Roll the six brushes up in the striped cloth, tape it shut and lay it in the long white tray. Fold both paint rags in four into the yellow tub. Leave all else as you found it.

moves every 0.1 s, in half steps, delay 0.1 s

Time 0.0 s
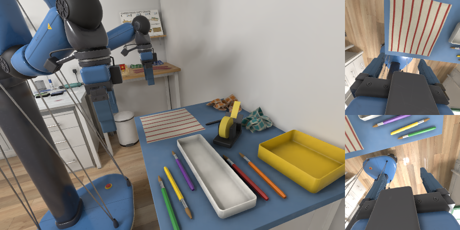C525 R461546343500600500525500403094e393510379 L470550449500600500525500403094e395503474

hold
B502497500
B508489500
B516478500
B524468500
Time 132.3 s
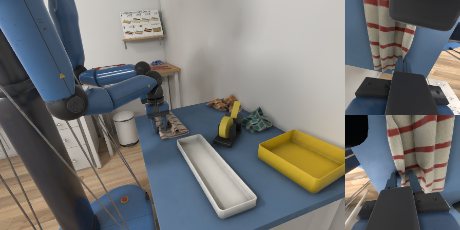C525 R478600419500600500596500528034e430536356 L470594451510599503405510471003e384535457

hold
hold
hold
hold
R498500500500500500491
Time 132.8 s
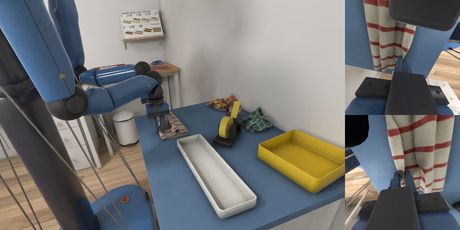C525 R478600419500600500596500528018e430536356 L470594451510599503405510471003e384535457

R498500500500500500491
R500498500500500500495
hold
hold
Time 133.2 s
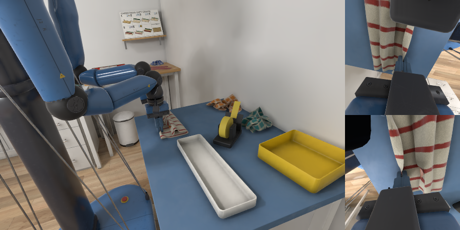C525 R478600420500600500596500528002e430536356 L470594451510599503405510471003e384535457

hold
hold
R500500500500500500490
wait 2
R502492500 L500494500500500502500
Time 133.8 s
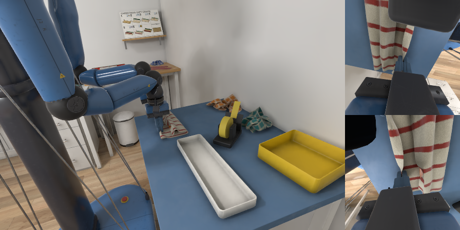C525 R478600420500600501596500528002e430536356 L470594451510599503405510471003e384535457

R502484500 L500488500499500504500
R504480501 L500486500499500504500
R506480501 L500488500499500504500
R506480501 L502488500499500504500
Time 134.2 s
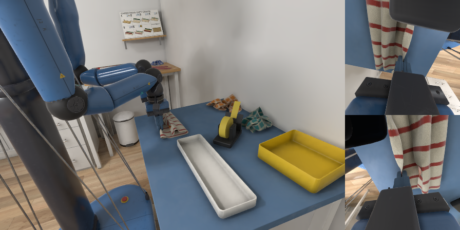C525 R479597420500600501596500528002e430536356 L470592451508600502405508471003e386535456

R507480503 L502486502499500504500
R507480503 L502486502499500504500
R507482503 L504486501499500504500
R509482502 L507486503
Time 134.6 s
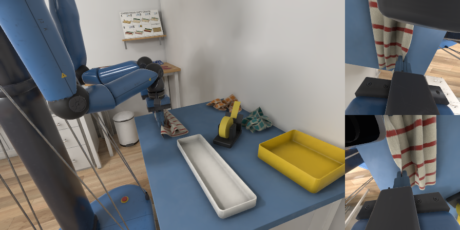C525 R480593420500600500596500528002e431535357 L470589451504600501404505471003e388535456

R511482502 L509486502500500502500
R511482502 L511486502498500502500
R511484502 L511486504499500504500
R511484502 L513486503
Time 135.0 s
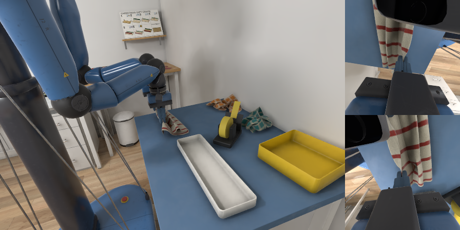C525 R482589421500600501596500528002e432535358 L472586452502600500404503471003e391535456

R511482504 L515486503500500502500
R513482503 L515484503498500502500
R513486503 L513486503499500504500
R507492503 L511492502
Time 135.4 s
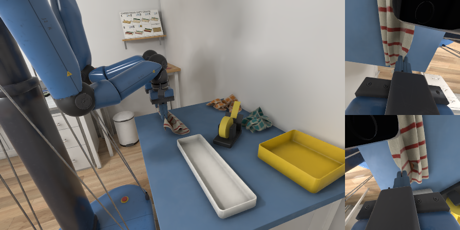C525 R485585421500600501596500528002e434535360 L475583453500600500404500471003e396536455

hold
L500498500
hold
hold
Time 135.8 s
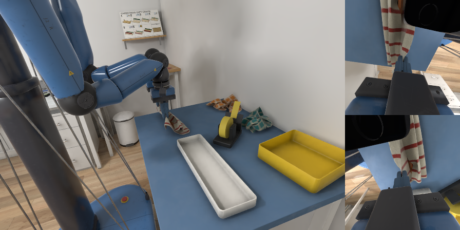C525 R486584422500600500596500528002e435535361 L477582453499600500404499471003e398536455

hold
hold
R491506498501500494500 L494508499501500494500
R483512495502500489500 L487518497504500489500
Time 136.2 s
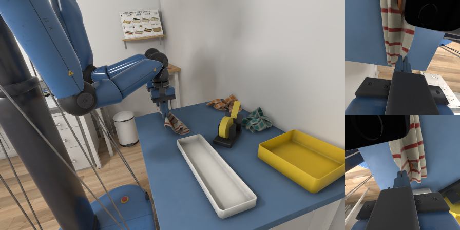C525 R486584422500600500596500528002e435535361 L477582453499600500404499471003e398536455

R478516494503500487500 L483520495503500487500
R480514494505500487500 L483518495503500487500
R483514495505500487500 L485518495503500487500
R485516497503500487500 L487518497503500487500
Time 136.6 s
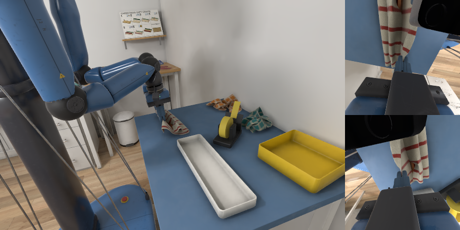C525 R482587420509600503595491528002e429536355 L473586452508600503405509471003e389535456

R485516497504500489500 L489518498504500489500
R485514497504500489500 L487518498504500489500
R485514495502500489500 L487518497502500489500
R485514495502500491500 L487516497502500489500
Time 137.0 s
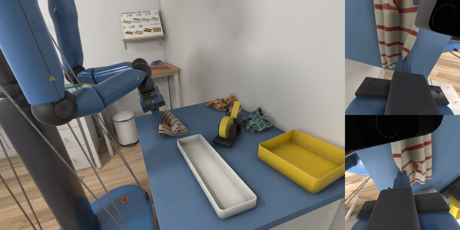C525 R479591420518598506594481528002e425536349 L471590452517598505406518472003e381534457

R485514497504500491500 L487514497502500489500
R485514497504500491500 L489514496502500491500
R487514497502500491500 L489516498504500491500
R487514497502500489500 L489516498504500491500
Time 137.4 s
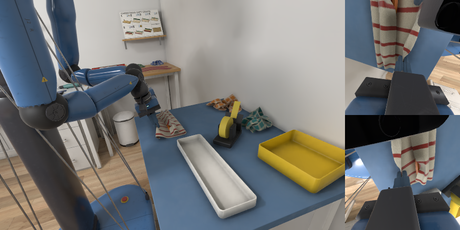C525 R475594419525597508593474527002e422535344 L468594451525597507407526472003e375532459

R487514497504500489500 L491514498502500489500
R489512496502500491500 L491512498502500489500
R493508497501500496500
hold
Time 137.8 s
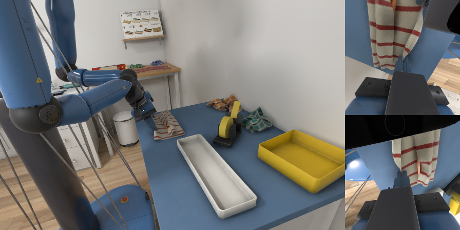C525 R473597418532594510590467527002e421535340 L466597450532594509410533473003e370531462

hold
hold
R498500500499500504510 L498502500499500504504
R496500499498500509507 L496502499498500511507
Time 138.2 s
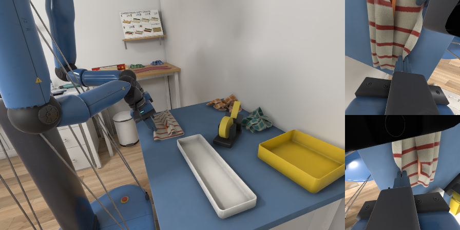C525 R472598418532594510590466526002e421535339 L466597450532594510410534473003e370531462

R496500499496500511500 L496502499497500513500
R498502500496500511508 L498502498496500511510
R496502499496500511500 L496502499496500511500
R496502499497500513500 L494502499496500511500
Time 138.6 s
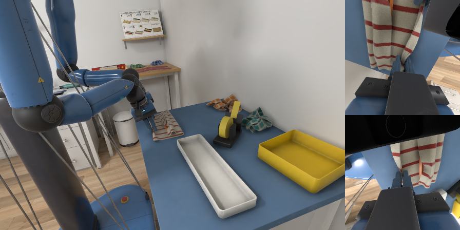C525 R472598418525597508593474527009e422535342 L465598450525597507407526472014e373532460

R494502499497500513500 L494502499497500513500
R491504498497500513500 L493502497497500515500
R491504496495500515500 L491504498497500515500
R489504496495500515500 L489504496495500515503
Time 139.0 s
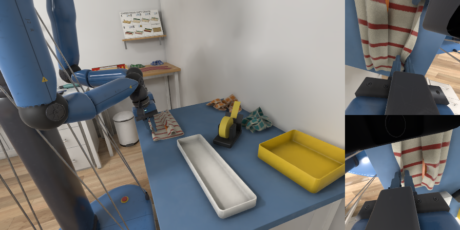C525 R470599417516599505595484528014e423535345 L464599450515599505405515471014e376533459

R487502498497500515500 L485502497495500515500
R487502497497500515500 L485500497497500515500
R485502497496500511500 L485500495496500511500
R485500497496500509500 L483502495498500509500
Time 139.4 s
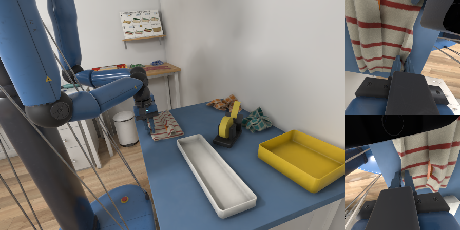C525 R468599417504600502596496528014e424536347 L461599449503600501404503471017e380534458

R483500495 L476502495499500504497
R480500494 L474500493
R483498495 L480498494
R487496498 L487496497500500500496
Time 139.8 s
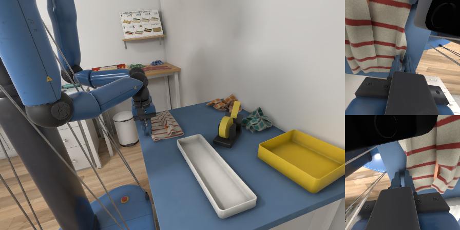C525 R464600416500600500596500528014e424536347 L456600448500600500404500471017e377533458

R494490499 L494490499
R500480500500500500496 L498480500500500500497
R504470499 L500470500
R504466499 L500466500
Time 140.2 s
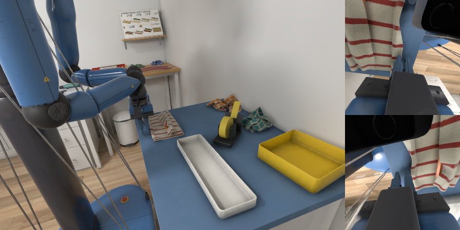C525 R462597415500600500596500528014e423536346 L454597447500600500404500471010e375533459

R502476500 L500476500
hold
hold
hold
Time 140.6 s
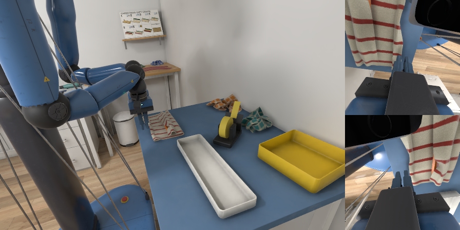C525 R463592415500600500596500528010e423536346 L454592447500600500404500471010e375533459

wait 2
R521488512504500501517 L522488500496500501517
R541478522507500503534 L544478503494500499534
R549478523507500503500 L552478506493500497500
R551484522507500503540 L552484504493500497540
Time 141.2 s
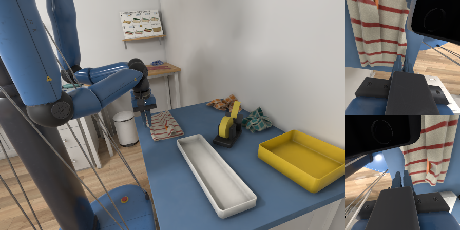C525 R467590418499600503596500528010e425536349 L459590447500600497404499471010e380534457

R552492524506500501540 L556492503493500497537
R552498524506500501540 L556498505494500499533
R556504525506500501532 L560504506494500499500
R558508525506500501530 L563508508493500497516
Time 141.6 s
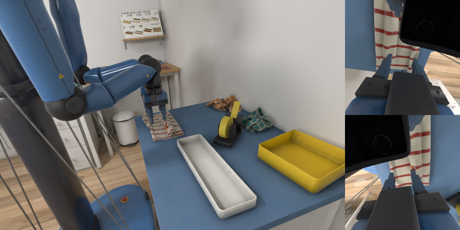C525 R479588423497600508596501528050e431536356 L471588449501600492404499471064e391535455

R551510522506500501500 L556510505493500497500
R538512517506500501532 L544512503495500497500
R520512508504500501500 L523512501498500498500
R505512503 L506512499498500498500
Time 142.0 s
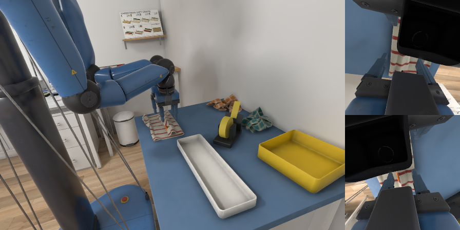C525 R490590428496599512596500528050e437534363 L483590450503599488404499471080e402536455

R500514500 L500516498
R498518500 L498518500500500500503
R500520500 L500520500
R500522500 L500522500
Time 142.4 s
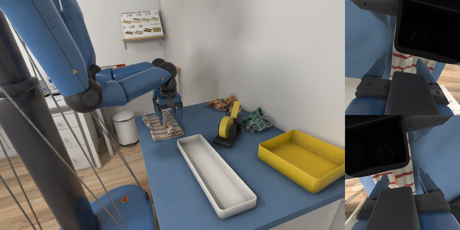C525 R491594428496599513596501529082e438534363 L484594450503599486404499471080e403536455

R500524500 L500524500
R500524498 L498524500
R500514498 L498514500
hold
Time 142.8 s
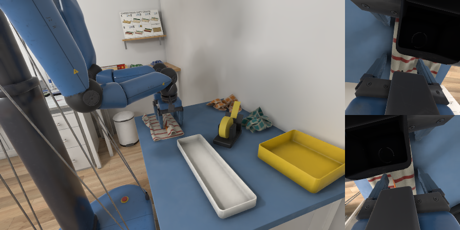C525 R491599428495599513596501528082e438534363 L484599450503599487404499471083e403536455

hold
R502498502502500500495 L504498501500500500495
R505498503 L506498501
R507500503 L506500501
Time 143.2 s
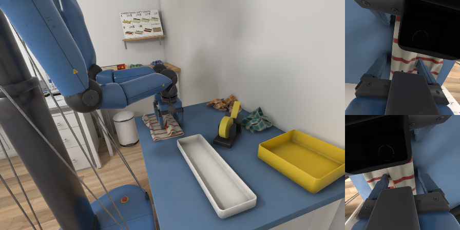C525 R491600428496599514596500528082e438534363 L485600450503599487404499471083e403536455

R506500501500500500495 L507500503
R506500501 L507500503500500500495
R506500501500500500495 L506500501
R507498503 L506498501500500500495
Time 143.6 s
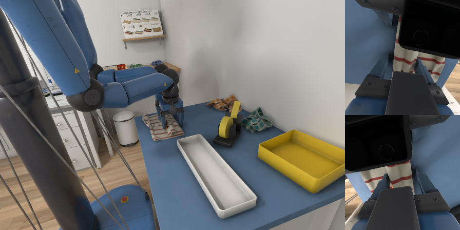C525 R493600429496599514596500528068e439534364 L486600450503599487404499471073e404536455

R507498503500500500495 L506498501
R507500503 L507500503500500500495
R506500501500500500495 L507500503
R506500501 L506500501500500500495
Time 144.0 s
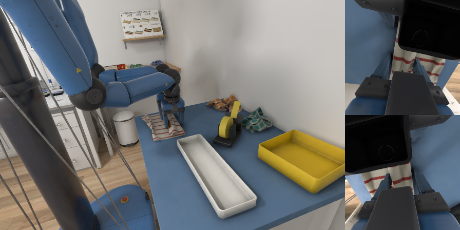C525 R494600429496599514596500528058e440534365 L488600451503599486404499471063e406535456

R506500501500500500495 L506500501
R507500503 L506500501500500500495
R507498503500500500495 L507498503
R506498501 L507498503500500498495
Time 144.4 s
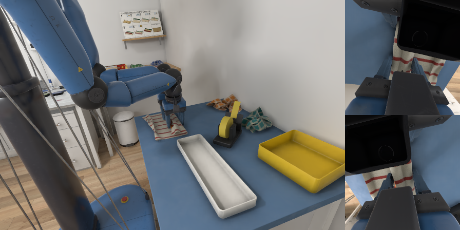C525 R495600430495599514596500528049e441533366 L489600451503599486404499471053e408535456

R506500501500500500495 L506500501
R506500501 L506500501500500500495
R506500501500500500495 L506500501
R507500503 L506500501500500500495
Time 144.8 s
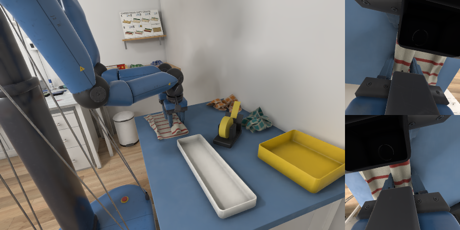C525 R497600430495599514596500528039e442533366 L491600451503599486404499472045e409535456

R507498503500500498495 L507498503
L504498501500500500495
R500500500500500500495 L500500500
L496500499500500500497
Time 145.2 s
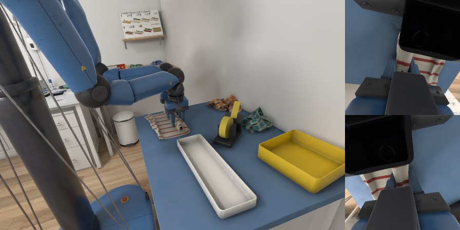C525 R498600430496599514596500528031e443533367 L492600452503599486404499472035e410535456

L498498500
hold
hold
hold
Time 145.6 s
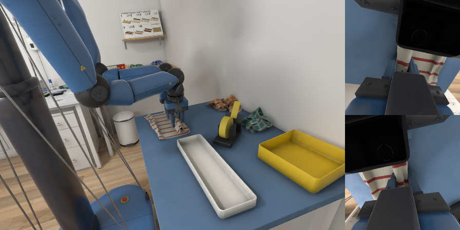C525 R498600430496599514596500528031e443533367 L491600452504599486404499472032e410535456

hold
hold
hold
hold
R500500500500500500504 L502500500500500500503
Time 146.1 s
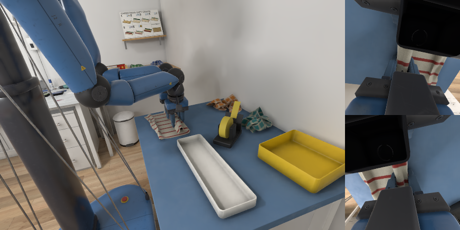C525 R498600430496599514596500528031e443533367 L491600452504599486404499472032e410535456

R502500502500500500507 L504500501500500500506
hold
R504498499500500500510 L502500500500500500509
R504498499 L502500500
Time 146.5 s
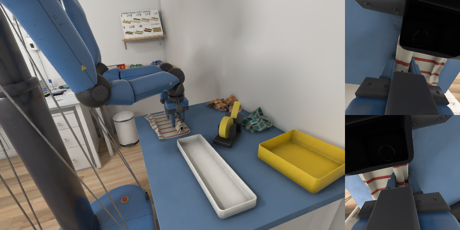C525 R498600430496599514596500528035e443533367 L492600452503599486404499472042e410535456

R502500502500500500503 L502498502
R502500502 L502498502
L502500502
L502500500
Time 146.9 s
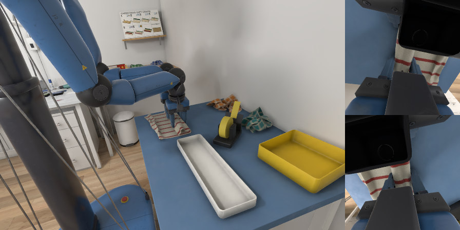C525 R499600431496599514596500528044e444532368 L493600452503599486404499472042e411535456

L500500500500500500503
hold
hold
hold
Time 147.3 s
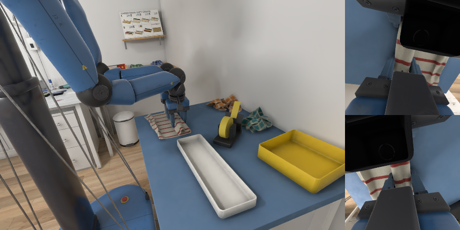C525 R499600430496599514596500528044e444532368 L493600452503599486404499472042e411535456

hold
L500500500500500500497
L500500500500500500490
L500498500500500500490
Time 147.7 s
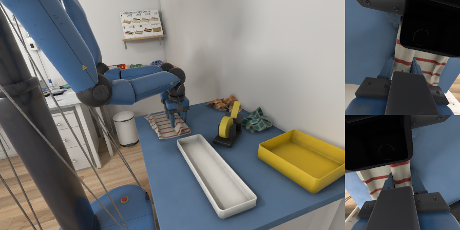C525 R499600431496599514596500528044e444532368 L493600452503599486404499472045e411535456

hold
L500500500500500500509
R500494500 L500496500
R500486500 L500486500
